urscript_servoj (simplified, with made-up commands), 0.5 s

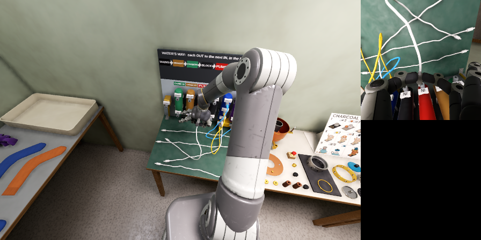R joints 23 33 19 110 -25 35 -63, 614 -56 982, 16 2 -99, 50 86 10, 7, tips 0 -18 157, 30 116 164, 0 12 160, -30 126 155. Torso joints 844. Base. Head -8 48. Camera 18 146 1712, 66 -9 -74, -14 -99 0
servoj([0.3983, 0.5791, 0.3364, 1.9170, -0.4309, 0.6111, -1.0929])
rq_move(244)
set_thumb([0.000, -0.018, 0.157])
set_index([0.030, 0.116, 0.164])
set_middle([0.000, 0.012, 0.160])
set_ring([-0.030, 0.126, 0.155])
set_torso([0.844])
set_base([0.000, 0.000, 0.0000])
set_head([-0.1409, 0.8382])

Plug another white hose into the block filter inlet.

servoj([0.5077, 0.8900, 0.4035, 1.6337, -0.4866, 0.6325, -1.3665])
rq_move(255)
set_thumb([0.000, -0.010, 0.153])
set_index([0.030, 0.117, 0.164])
set_middle([0.000, -0.001, 0.152])
set_ring([-0.030, 0.126, 0.156])
set_base([0.000, 0.000, -0.0001])
